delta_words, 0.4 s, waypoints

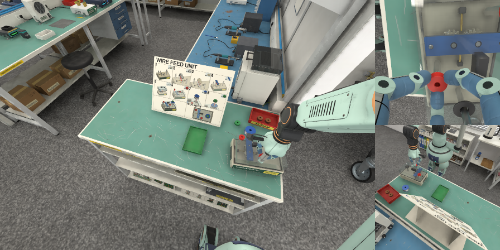R 309 581 257, 0 100 0, 68 0 73, 19, tips 0 -18 146, 15 9 146, -15 8 146. Base. Camera 1525, 0 82 58, 100 0 0

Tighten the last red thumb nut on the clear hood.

R right 0 cw 55 close 15t500512494i484491491m515491492
